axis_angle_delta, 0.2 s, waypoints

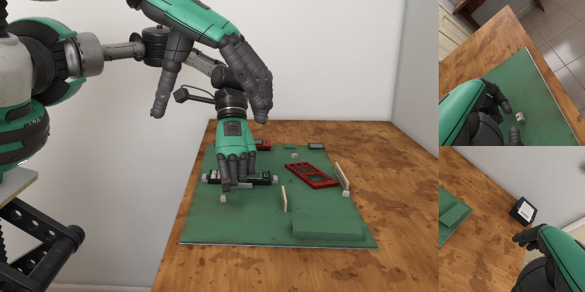R 496 -249 256, 0 0 -100, 100 0 0, 96, tips 15 -12 123, 21 106 124, 4 106 125, -13 107 122, -28 104 102. L 501 44 29, -1 3 -100, -11 99 3, 10, tips 18 -29 107, 18 -65 108, 7 -44 74, -10 -40 66, -21 -39 59. Base. Camera 540 -726 365, -6 95 -31, 100 7 0

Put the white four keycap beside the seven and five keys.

right position: 0.0 0.0 0.0
left position: -0.2 -1.0 -0.9; rotation: -0.81 -0.16 0.56 1.8; gripper: 1.0; thumb: 0.0 0.0 0.0; index: 0.0 0.0 0.0; middle: 0.0 0.0 0.0; ring: 0.0 0.0 0.0; little: -0.1 0.0 -0.1
base: 0.0 0.0 0.0
